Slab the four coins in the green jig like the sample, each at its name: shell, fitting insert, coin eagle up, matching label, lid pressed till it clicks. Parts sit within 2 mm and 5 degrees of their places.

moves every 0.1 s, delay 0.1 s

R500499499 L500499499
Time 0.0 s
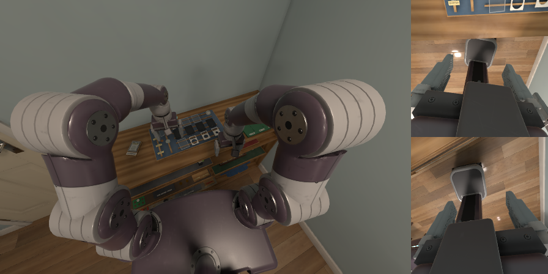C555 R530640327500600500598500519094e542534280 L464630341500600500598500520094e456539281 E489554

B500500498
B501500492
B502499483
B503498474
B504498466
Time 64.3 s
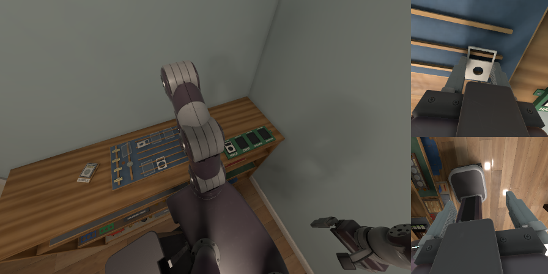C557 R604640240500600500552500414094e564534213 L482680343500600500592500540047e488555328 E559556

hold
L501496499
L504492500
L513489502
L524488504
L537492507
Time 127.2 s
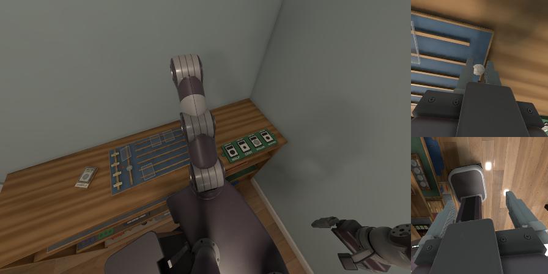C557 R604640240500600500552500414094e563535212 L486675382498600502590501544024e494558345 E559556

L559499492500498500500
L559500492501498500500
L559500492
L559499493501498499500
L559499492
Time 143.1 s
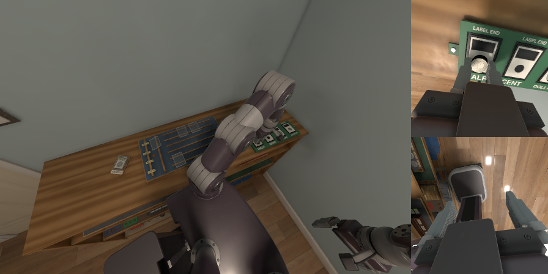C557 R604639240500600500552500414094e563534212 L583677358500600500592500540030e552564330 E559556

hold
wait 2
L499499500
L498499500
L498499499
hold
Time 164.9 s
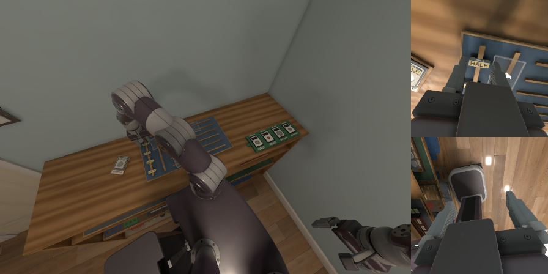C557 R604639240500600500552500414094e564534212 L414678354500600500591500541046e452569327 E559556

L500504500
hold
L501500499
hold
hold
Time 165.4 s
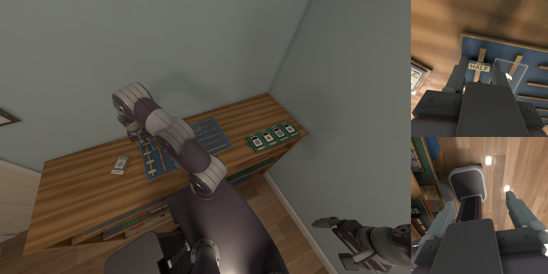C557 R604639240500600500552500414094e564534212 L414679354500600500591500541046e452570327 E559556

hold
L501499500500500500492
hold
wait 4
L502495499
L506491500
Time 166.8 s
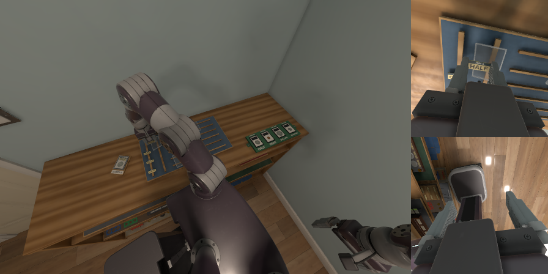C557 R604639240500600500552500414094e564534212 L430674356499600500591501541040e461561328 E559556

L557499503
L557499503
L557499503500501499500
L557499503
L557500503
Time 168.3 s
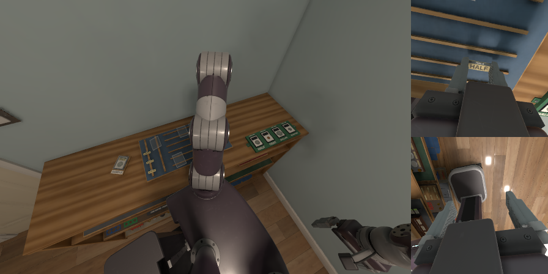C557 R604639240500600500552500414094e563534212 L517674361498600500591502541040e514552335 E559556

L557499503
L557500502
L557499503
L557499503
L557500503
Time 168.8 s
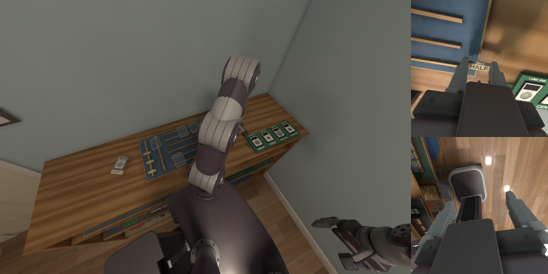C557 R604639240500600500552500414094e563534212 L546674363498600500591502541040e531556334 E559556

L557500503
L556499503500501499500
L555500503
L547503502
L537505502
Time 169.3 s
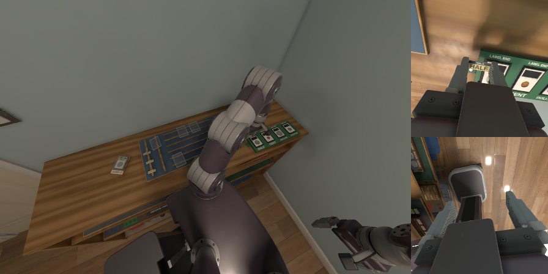C557 R604639240500600500552500414094e563534212 L574675365498600500592502540040e546563333 E559556

L523506501
L511506501
L503504500
hold
hold
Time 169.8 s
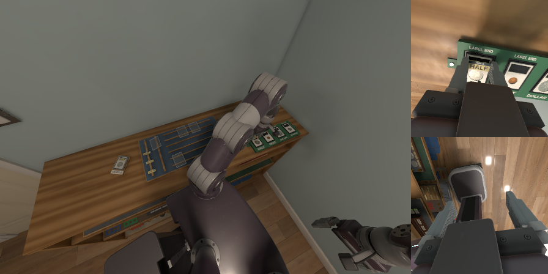C557 R604639240500600500552500414094e563534212 L580678365499600500592501540040e550567333 E559556

hold
hold
hold
L498499499
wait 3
L500501500500500499500
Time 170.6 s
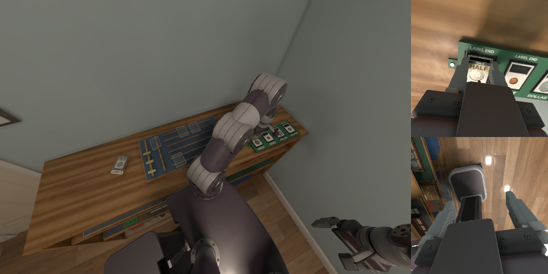C557 R604639240500600500552500414094e563534212 L580678365499600500592501540040e550567333 E559556

L500503500
L499504499
L499503499
L499502499
hold
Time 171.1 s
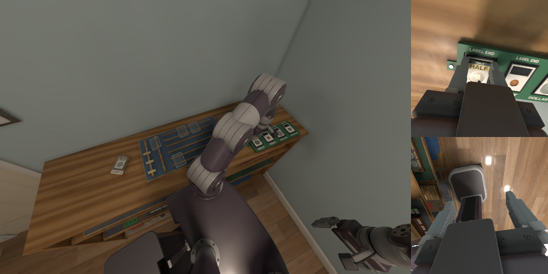C557 R604639240500600500552500414094e563534212 L580680365500600500592500540040e550568334 E559556

hold
hold
L500499499500500500506
hold
hold
hold
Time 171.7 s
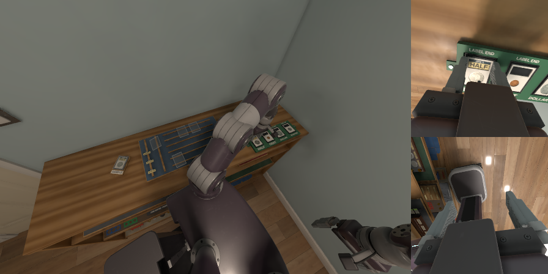C557 R604639240500600500552500414094e563534212 L580680365500600500592500540046e550568334 E559556

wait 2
L498495499
L494491499
L484486497
L473483495
L459483493
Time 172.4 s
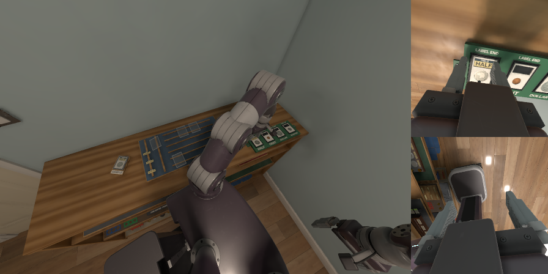C557 R604639240499600500552500414094e562534212 L574675364500600500592500540046e545562332 E559556

L448485491
L442488490
Re500501500 L442490490e469478497
L441492490
L441493490500499501500
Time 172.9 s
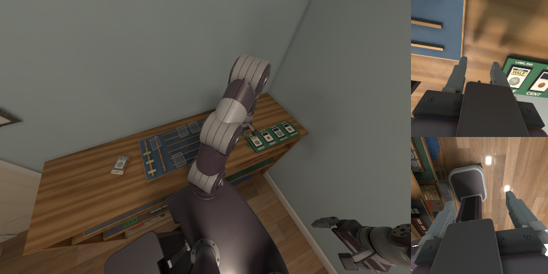C557 R604640240499600500552500414094e563535212 L546669360501600500592499540046e529551330 E559556

L441495490
L441495490
L440496489
L441496490
L440497490
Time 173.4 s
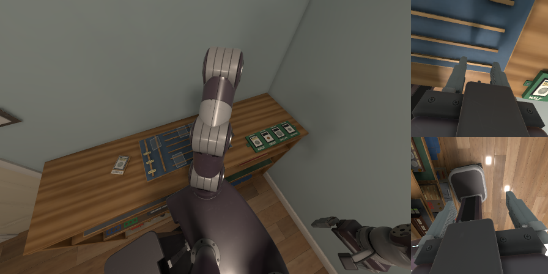C557 R604639240499600500552500414094e563535212 L515667355501600500591499541046e511546328 E559556

L440498489
L440499489
L440499490
L441499490
L441500490500500502500
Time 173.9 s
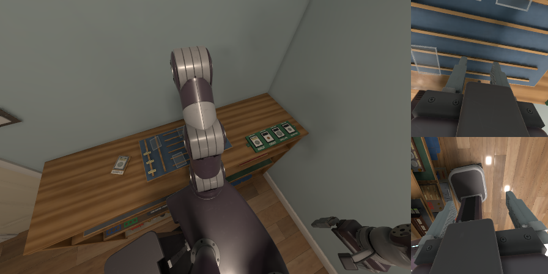C557 R604639240499600500552500414094e563535212 L485667350502600500591499541046e493545324 E559556

L440501489
L440501489
L440501490
L441502490
L441504489
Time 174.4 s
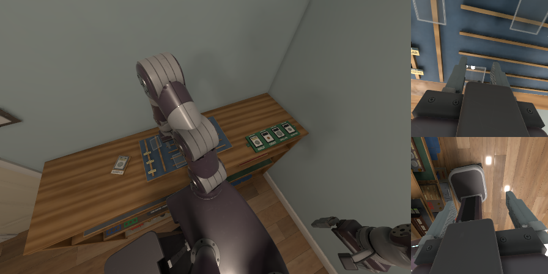C557 R604639240499600500552500414094e563535212 L455668345501600500591499541046e475548321 E559556

L441505490
L441506490
L443508490
L451510491
L462511493
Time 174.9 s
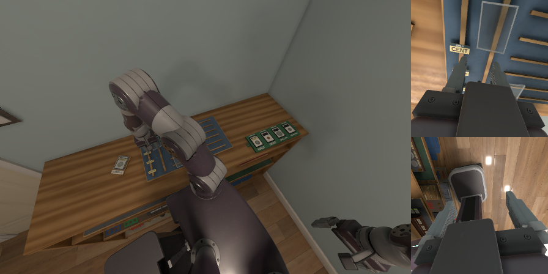C557 R604639240500600500552500414094e564535212 L426672340501600500591499541046e459557318 E559556

L476509496
L489507498
L497504499
hold
hold
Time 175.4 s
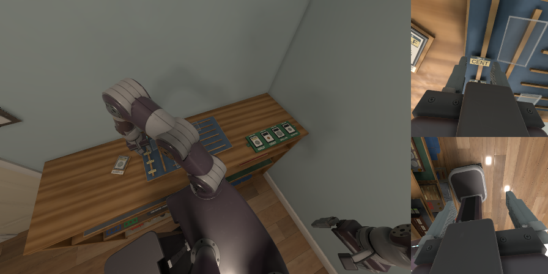C557 R604639240500600500552500414094e563535212 L420675339500600500591500541046e454561318 E559556

hold
hold
hold
L502499500
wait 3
L502503499500499500500
L502508499
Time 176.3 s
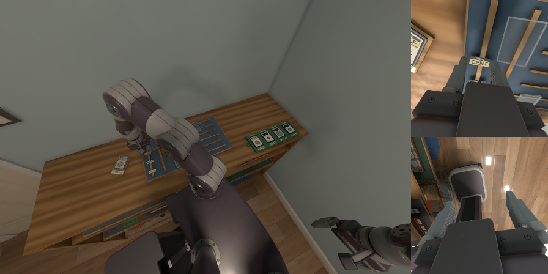C557 R604639240500600500552500414094e563535212 L420675339500600500591500541046e454562318 E559556

L502509499
L501507500
L501504500
hold
hold
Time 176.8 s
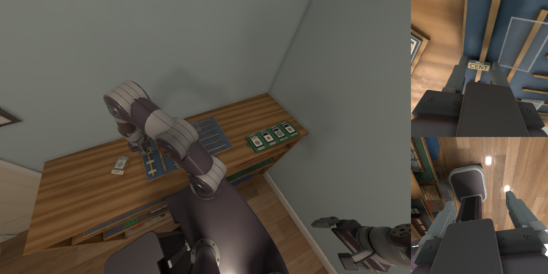C557 R604639240500600500552500415094e563535212 L420679339500600500591500541046e453564319 E559556

hold
L501499499500500500492
hold
hold
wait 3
L502496500
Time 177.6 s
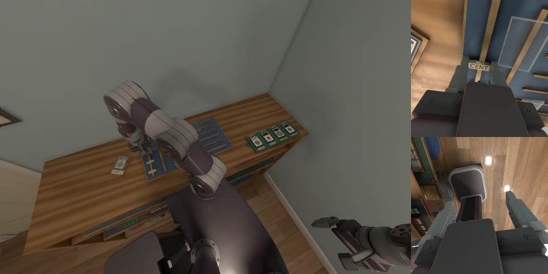C557 R604639240500600500552500414094e563535212 L420679339500600500591500541040e453564319 E559556

L506492501
L516488503
L529488504
L542492507
L552496510
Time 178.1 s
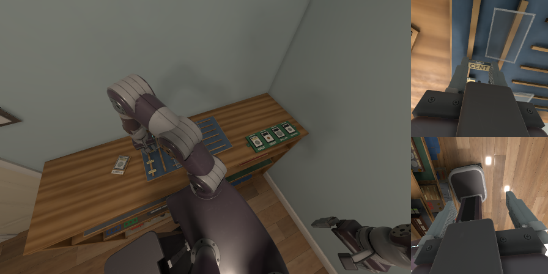C557 R604639240500600500552500414094e563535212 L431675341500600500591500541040e460558320 E559556

L556498511
L557499510
L558499510
L558499510
L558499511
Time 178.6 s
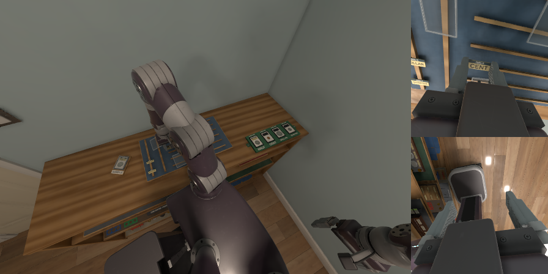C557 R604639240500600500552500414094e563535212 L460675347499600499591501541040e476553326 E559556

L558499511
L558500510
L558500510501501499500
L558499510
L558499511
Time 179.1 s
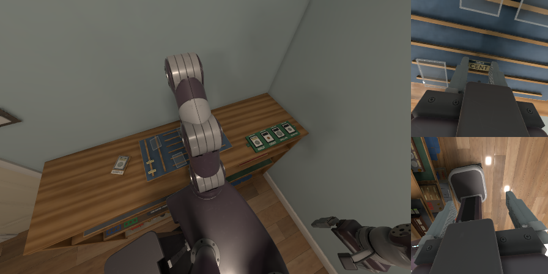C557 R604639240500600500552500414094e563535212 L489675353499600500591501541040e495551332 E559556

L558499510
L558500510
L557500510
L558499511
L558499510
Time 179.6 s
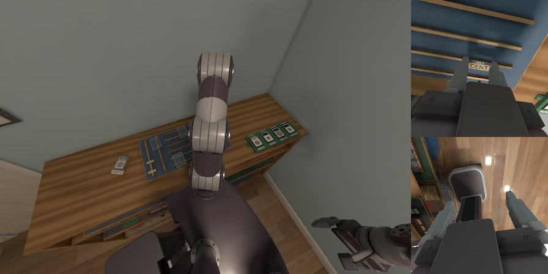C557 R604639240500600500552500414094e563535212 L518675358499600500591501541040e514552334 E559556

L557499510
L558499510
L557499510
L557499511
L557500510
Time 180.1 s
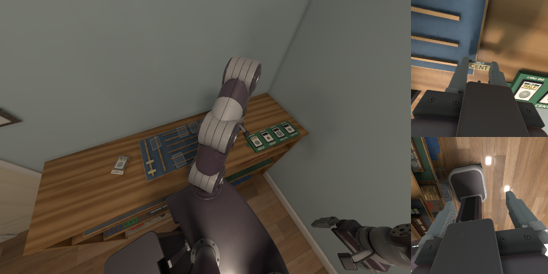C557 R604640240500600500552500414094e563535212 L547674364499600500591501541040e532556334 E559556

L558499510500501498500
L557499510
L556499510
L556499510500500499500
L557500510
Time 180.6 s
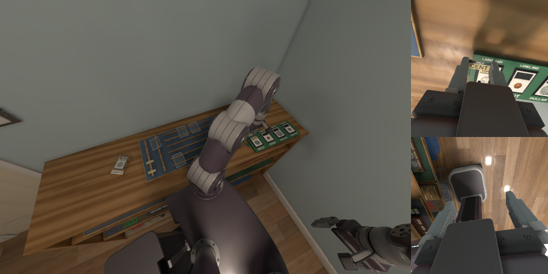C557 R604640240500600500552500414094e563535212 L577674369499600500592501540040e547565334 E559556

L556500510
L548502509
L537505507
L522506504
L511506502
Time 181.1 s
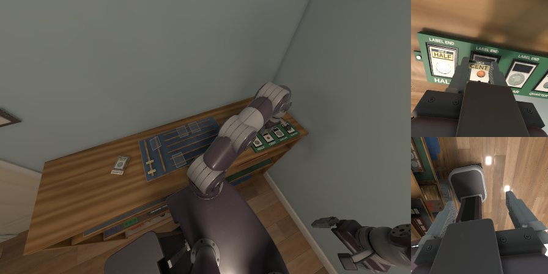C557 R604640240500600500552500414094e562535211 L599677374499600500592501540040e558578335 E559556

hold
hold
hold
L500500499
hold
L499501499
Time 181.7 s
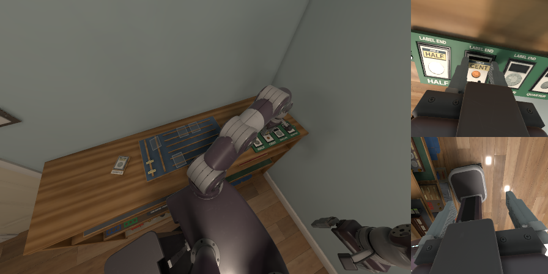C557 R604640240500600500552500414094e562535212 L600678374500600500592500540040e558580336 E559556

L499503499
L499505499
L499504499
L499503500
hold
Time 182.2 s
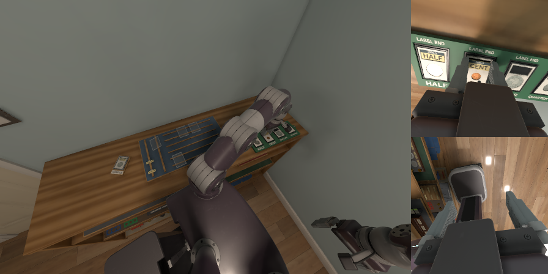C557 R604640240500600500552500414094e562535212 L599680374500600500592500540040e559581336 E559556

L499500499
hold
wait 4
L498499499
hold
hold
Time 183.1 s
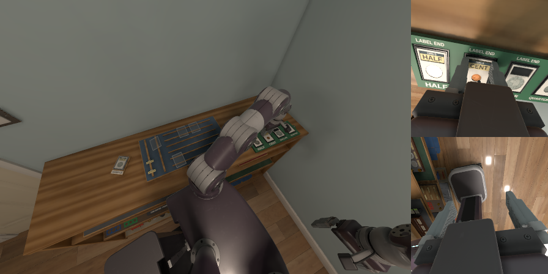C557 R604640240500600500552500414094e562535212 L599680374500600500592500540040e558581336 E559556

hold
hold
L500498499
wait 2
L499500499
hold
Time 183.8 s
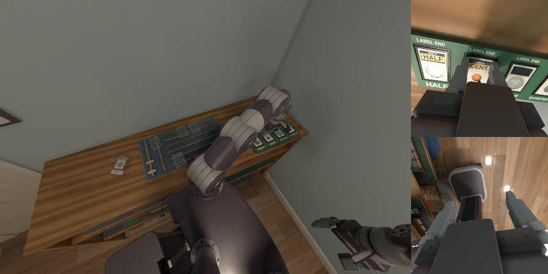C557 R604640240500600500552500414094e562535212 L599680374500600500592500540040e559581336 E559556

hold
L500499500
hold
hold
L499499499500500500506
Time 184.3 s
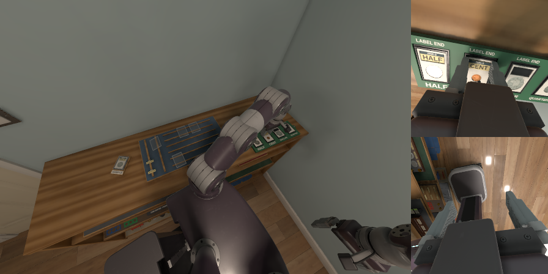C557 R604640240500600500552500414094e562535212 L599680374500600500592500540040e559581336 E559556

hold
hold
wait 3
L498495499
L495491498
L485487495
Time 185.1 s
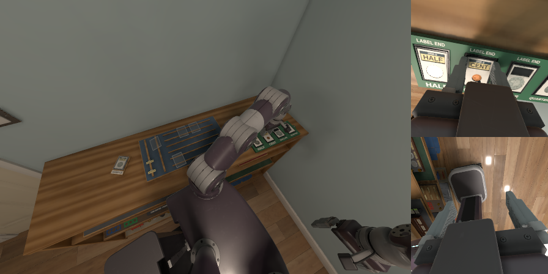C557 R604640240499600500552500414094e562535211 L599679374500600500592500540046e558579336 E559556

L474484492500500500503
L461483489
L452485487500500500500
L447488485
L446490484
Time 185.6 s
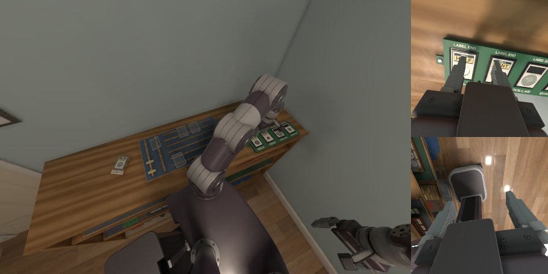C557 R604640240499600500552500414094e562535212 L581672369501600500592499540049e546563333 E559556

L445491484
L445493485
L445494485
L444495484
L444495484
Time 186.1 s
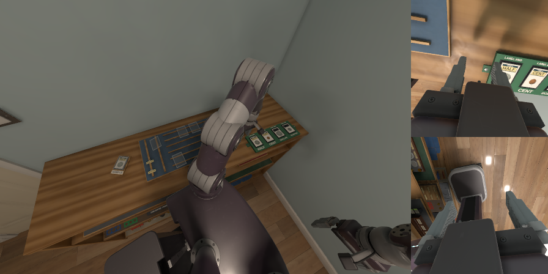C557 R604640240499600500552500414094e563535212 L553669361501600500592499540049e531552329 E559556

L444496484
L445497484
L444498484
L444498484500499501500
L445498484
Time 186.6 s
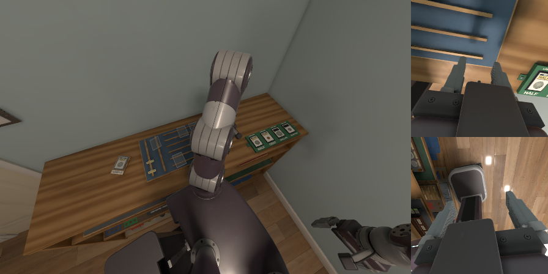C557 R604640240499600500552500414094e563535212 L525667353501600500592499540049e514546325 E559556

L444498485
L444499484
L444499484500500502500
L444499484
L444500484
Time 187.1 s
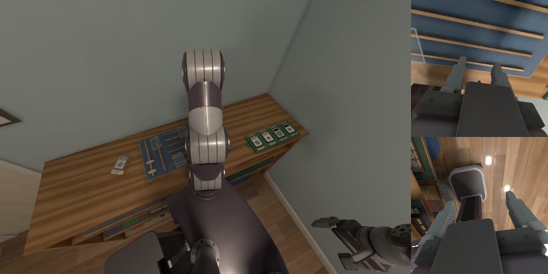C557 R604639240499600500552500414094e563535212 L497667345501600500591499541049e498544320 E559556

L444501484
L444501484
L443502484
L445502484
L444503484
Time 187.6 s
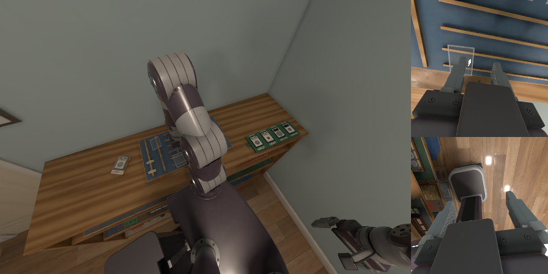C557 R604639240499600500552500414094e563535212 L468668337502600501591498541049e481546316 E559556

L444503484
L444504484
L445506484
L447508484499499502500
L454509487
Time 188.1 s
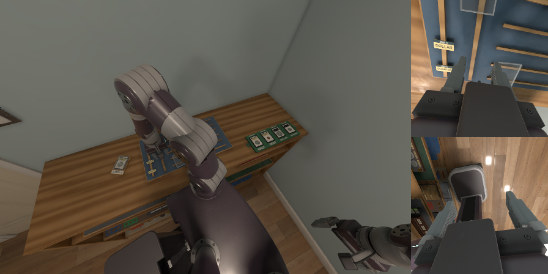C557 R604639240500600500552500414094e563535212 L440670329501600501591499541049e465552312 E559556

L464510490
L478509493
L490507496
L497504499
hold
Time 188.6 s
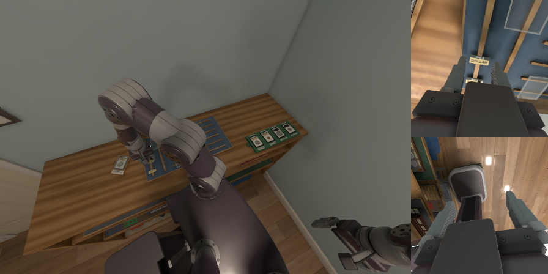C557 R604639240500600500552500414094e563535212 L427675326500600500591500541049e458557311 E559556

hold
L500499499
L500500499
L501504500
L502508500
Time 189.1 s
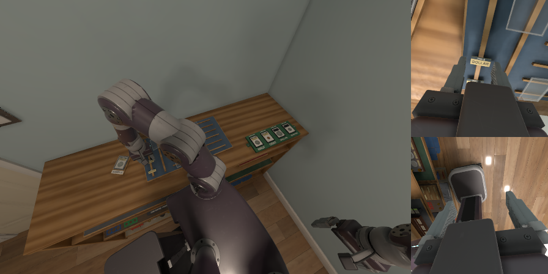C557 R604639240500600500552500414094e563535212 L427676326500600500591500542049e457558311 E559556

L502508500
L502507500
L501504500
hold
hold
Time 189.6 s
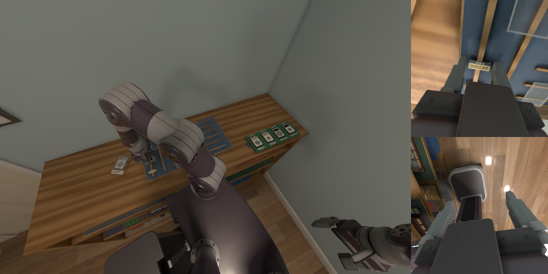C557 R604639240500600500552500414094e563535212 L427679326500600500591500541049e456560312 E559556

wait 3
L502500500
hold
L502499499
hold
hold
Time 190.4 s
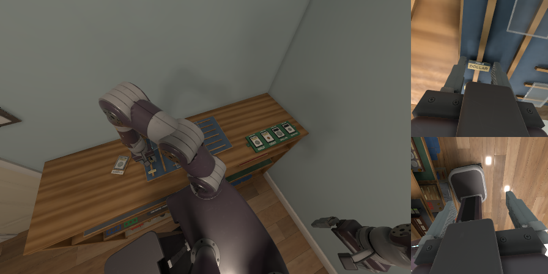C557 R604639240500600500552500414094e563535212 L428679326500600500591500541049e456560312 E559556

L501499500501501500489
hold
L501499499500500500500
hold
L501499500
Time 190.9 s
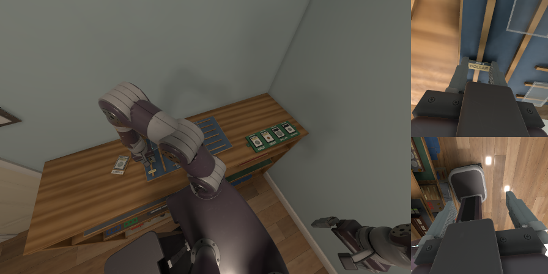C557 R604639240500600500552500414094e563535212 L428679326500600500591500541040e456560312 E559556

hold
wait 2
L502495500
L506491501
L516487504
L529487507
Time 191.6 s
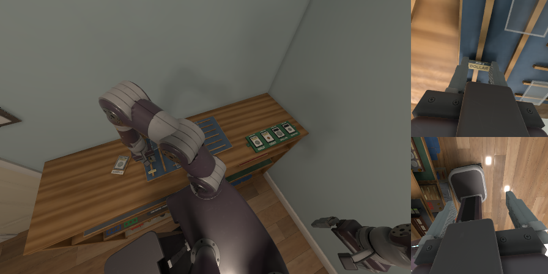C557 R604639240500600500552500414094e563535212 L429677327500600500591500541040e459557312 E559556

L543490511
L553494514
L557497515
L559499515
L559500515
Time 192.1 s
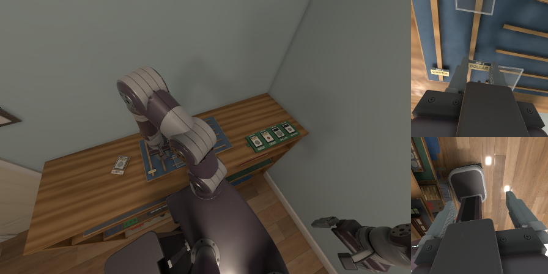C557 R604639240500600500552500414094e563535212 L453674333499600500591501541040e473551317 E559556

L559499516
L558499516
L559500515
L560500515
L560499515
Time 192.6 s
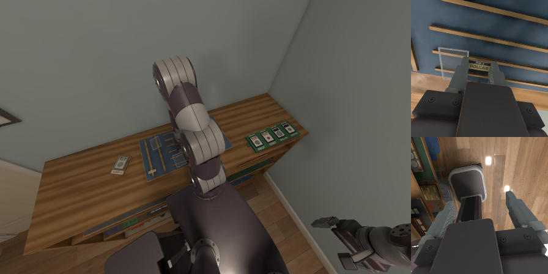C557 R604639240500600500552500414094e563535212 L483674341499600500591501541040e492549325 E559556

L559499516
L559499516
L559500515
L560500515501501498500
L559500515
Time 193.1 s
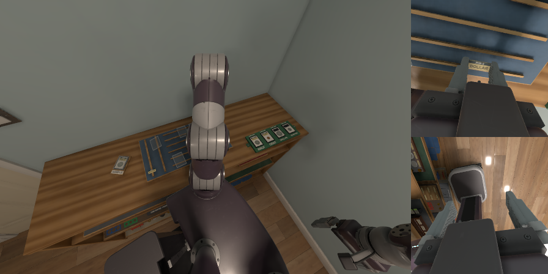C557 R604639240500600500552500414094e563535212 L512674349498600500591502541040e513550329 E559556

L559499515
L559499515
L559499514
L559499515
L558499515
